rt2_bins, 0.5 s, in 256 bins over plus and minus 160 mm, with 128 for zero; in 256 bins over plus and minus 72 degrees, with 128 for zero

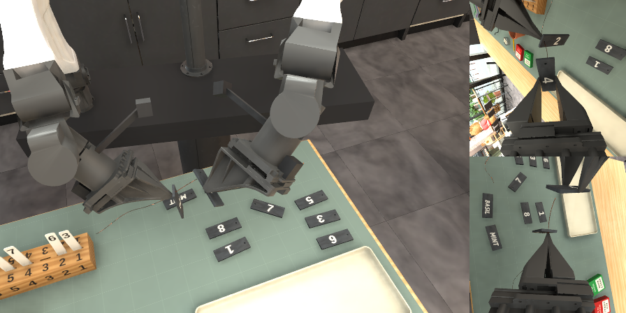R 447 -83 165, 27 61 -74, 95 -5 30, 0. L 469 -3 201, 34 -60 -72, -46 57 -69, 24. Camera 812 -21 666, -65 10 -76, 15 99 0

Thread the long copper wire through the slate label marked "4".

0 128 130 131 131 131 126 255 128 128 128 127 129 129 208
